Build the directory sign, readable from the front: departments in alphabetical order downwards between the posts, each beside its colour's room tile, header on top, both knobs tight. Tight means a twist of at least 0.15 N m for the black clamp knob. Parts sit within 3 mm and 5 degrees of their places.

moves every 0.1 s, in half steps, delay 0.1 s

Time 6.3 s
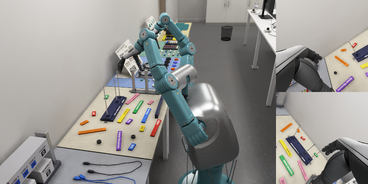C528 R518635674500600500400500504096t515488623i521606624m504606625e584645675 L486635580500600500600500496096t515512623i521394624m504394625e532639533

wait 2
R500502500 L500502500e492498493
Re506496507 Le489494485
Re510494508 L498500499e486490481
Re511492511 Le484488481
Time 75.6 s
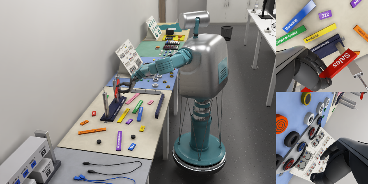C528 R569716846435532569428501431027t515517624i515576625m507544574e678679799 L457694639401512511486402486022t515474624i521438625m504437625e534633579

L461470534481522521500
L460486525489514513500
L462502515
L468508509
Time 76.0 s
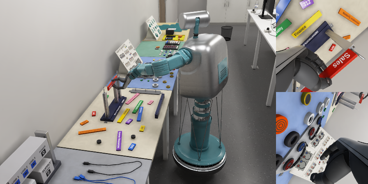C528 R569716846435532569428501431027t515517624i515576625m507544574e678679799 L449688647403502525498400501022t515474624i521438625m504437625e529637581

L476508506
L488504504
hold
L500500500
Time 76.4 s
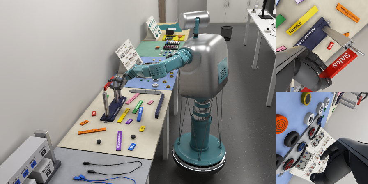C528 R569716846435532569428501431027t515517624i515576625m507544574e678679799 L443690648403501525499400501022t515474624i521438625m504437625e525641583

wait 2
L500504500
L500506500
L502508501499498502500
L502508501
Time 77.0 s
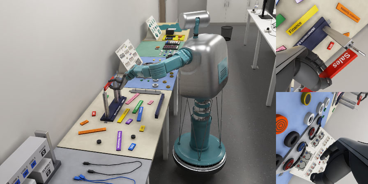C528 R569716846435532569428501431027t515517624i515576625m507544574e678679799 L443690648403501525499400501022t515474624i521438625m504437625e525641583

L500510500
L500510500
L500510500
L500510500
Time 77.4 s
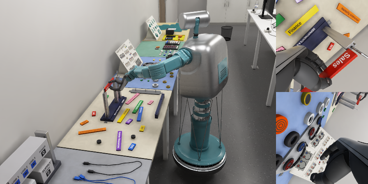C528 R569716846435532569428501431027t515517624i515576625m507544574e678679799 L443692648403501524500400501022t515474624i521438625m504437625e524642583

L500510500
L500508500
L500506500
hold
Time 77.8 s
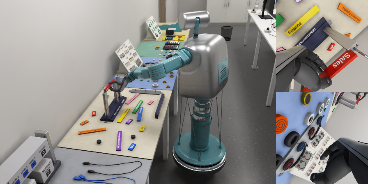C528 R569716846435532569428501431027t515517624i515576625m507544574e678679799 L443694648403501524500400501022t515474624i521438625m504437625e524643584

hold
hold
L500518500
L500538500
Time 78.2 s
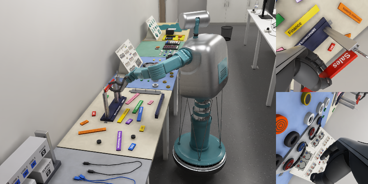C528 R569716846435532569428501431027t515517624i515576625m507544574e678679799 L443695648403501524500400501022t515474624i521438625m504437625e524643584

L500556500
L500566500
L501572498
L500572500
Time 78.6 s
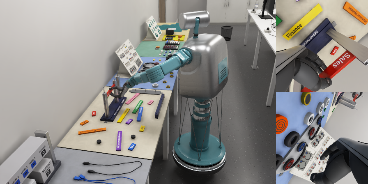C528 R569716846435532569428501431027t515517624i515576625m507544574e678679799 L443708648403501524500400501022t515474624i521438625m504437625e521647586

L500572500
L500570500
L502562501
L502548501
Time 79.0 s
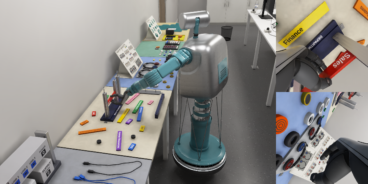C528 R569716846435532569428501431027t515517624i515576625m507544574e678679799 L443723648403501524500400501022t515474624i521438625m504437625e518656589

L500526500
hold
hold
hold
L500500500t501490498i500506498m500504499
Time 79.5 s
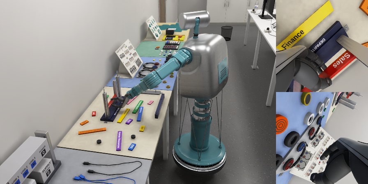C528 R569716846435532569428501431027t515517624i515576625m507544574e678679799 L443728648403501524500400501022t515474624i521438625m504437625e517659590

L500502500t501500500i500501500m500501500
Lt500501500i500499500m500499500
L500502500499500497500t500501500i500498500m500498500
L498504499495500485500t500501500i500498500m500497500
L494504500493500474500t500502500i500498500m500497500
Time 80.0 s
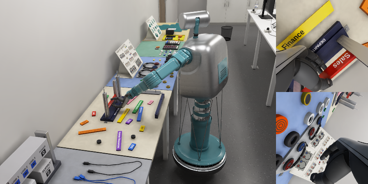C528 R569716846435532569428501431027t515517624i515576625m507544574e678679799 L443728648403502524499400501026t515477625i521436625m504436625e517660590

L491504501492500467500t500503500i500497500m500497500
L491506501491500464500t500501500
L492508503491500464500
L492510503492500465500
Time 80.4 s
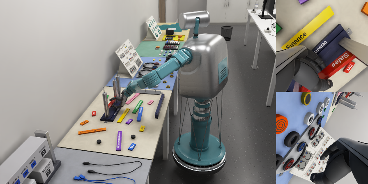C528 R569716846435532569428501431027t515517624i515576625m507544574e678679799 L442730648406524523477403507032t515479625i521432625m504432626e515658591

L492512503492500465500
L492512503492500467500m500500499
L495510502491500468500e478510528
L497508501493500474500
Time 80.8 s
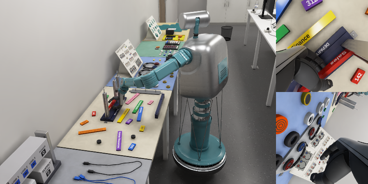C528 R569716846435532569428501431027t515517624i515576625m507544574e678679799 L441733649415549521453413513032t515478625i521431625m504431625e512661595

L502506501496500483500m500501500
L509504499
L512500498
L515498495
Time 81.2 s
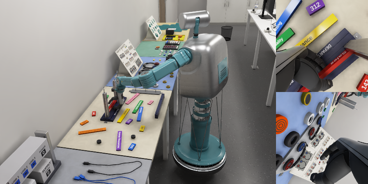C528 R569716846435532569428501431027t515517624i515576625m507544574e678679799 L441735649422560519442420515032t515478625i521431625m504432625e510662599

L530494490m500499500
L548488487i500499500m500498500
L558484484t500499500
L555484487
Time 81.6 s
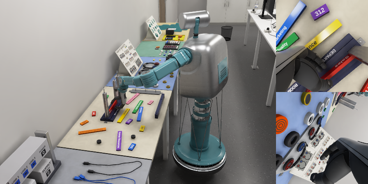C528 R569716846435532569428501431027t515517624i515576625m507544574e678679799 L448734647422560519442420515032t515478625i521431625m504431625e512659594

L533490492t500499500
Lt500499500
hold
hold
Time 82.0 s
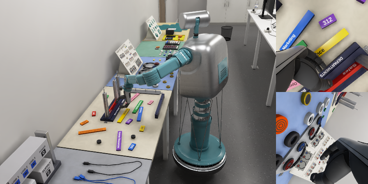C528 R569716846435532569428501431027t515517624i515576625m507544574e678679799 L455731645422560519442420515032t515477625i521431625m504430625e516655590

L498494499504492501500t500502500i500497500m500498500
L496488499507482505500t500503500i500496500m500497500
L492484499510472506500
L489480500512466507500
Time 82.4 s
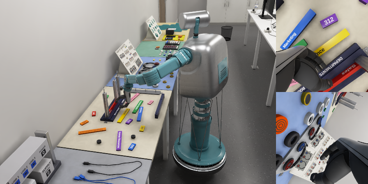C528 R569716846435532569428501431027t515517624i515576625m507544574e678679799 L455730645420558516443419510035t515478625i521428625m504428625e516654590

L487480499512464507500
L486480497512466507500
L486482499515466506500
L484482498517464507500
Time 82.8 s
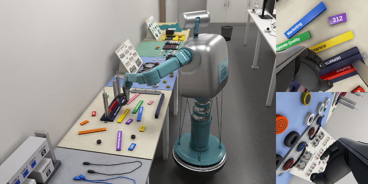C528 R569716846435532569428501431027t515517624i515576625m507544574e678679799 L452726644415553500447416488038t515480625i521427625m504427625e516654590

L483484500517464507500
L481486499515466506500
L479486498515466506500
L478486500517466505500
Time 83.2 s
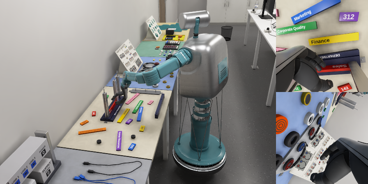C528 R569716846435532569428501431027t515517624i515576625m507544574e678679799 L448722643415550484457417466038t515480625i521427625m504427625e515654591

L478488500517466505500
L477490499517466505500
L477490499517466505500
L475490499517468505500
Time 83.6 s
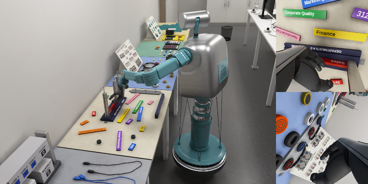C528 R569716846435532569428501431027t515517624i515576625m507544574e678679799 L444720642420551469471421446038t515480625i521427625m504427625e514655592

L475492499519468505500
L474492500520466504500
L474494500520466504500
L472494500518468503500
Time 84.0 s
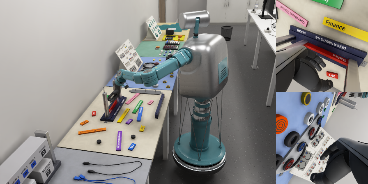C528 R569716846435532569428501431027t515517624i515576625m507544574e678679799 L438718642427553457489429430038t515480625i521427625m504427625e512657594

L472496500518468503500
L472496500520468504500
L472498500520468504500
L472500500520468504500
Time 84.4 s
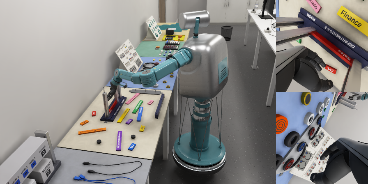C528 R569716846435532569428501431027t515517624i515576625m507544574e678679799 L433717641438559448509440421038t515480625i521427625m504427625e510659597

L472500500520468504500e487504516
L474500500520470504500
L483500500512480503500
hold
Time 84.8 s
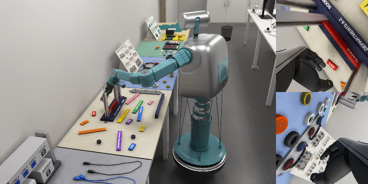C528 R569716846435532569428501431027t515517624i515576625m507544574e678679799 L427717641449566444530453417038t515480625i521427625m504427625e508661600

L500500500500500500500
hold
L498500499502498501500
L489502500508488501500
